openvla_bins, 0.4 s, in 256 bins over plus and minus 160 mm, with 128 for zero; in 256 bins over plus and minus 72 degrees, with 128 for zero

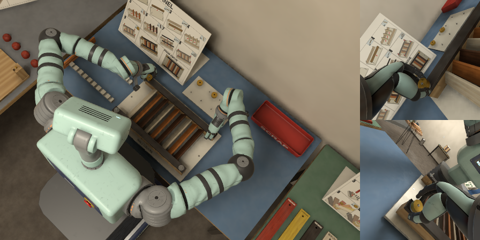R 138 52 1467, -5 32 95, -65 71 -27, 38, tips 12 14 105, 20 64 105, 6 65 105. L -136 -187 1533, -6 31 95, -81 54 -23, 18, tips 16 -23 104, 22 -55 106, 4 -51 104. Base. Camera 2305, 5 -32 -95

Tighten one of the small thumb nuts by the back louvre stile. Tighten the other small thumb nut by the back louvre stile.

128 128 128 128 128 128 122 128 128 128 128 128 128 128 128 128 127 127 128 128 128 127 0 127 128 127 128 128 128 128 127 129 128 128 128
